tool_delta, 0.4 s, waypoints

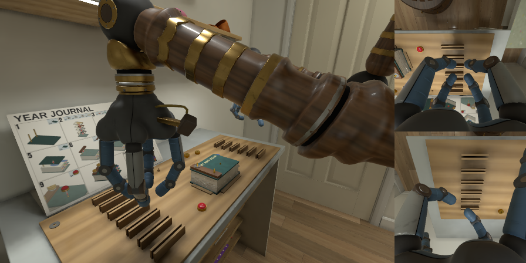R 243 210 864, 1 100 0, -99 1 -13, 32, tips 0 -26 162, 146 0 158, 0 25 163, -146 0 157. L -99 207 299, 0 100 0, 12 0 -99, 34, tips 0 27 179, 26 0 179, 0 -26 179, -26 0 179. Base. Camera 1168, 0 30 95, 100 1 0

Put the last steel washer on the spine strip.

R500500500t500500500i500500500m500500500r500500500 L500500500500500500637t500576502i607500489m500424502r394500489 B500500500
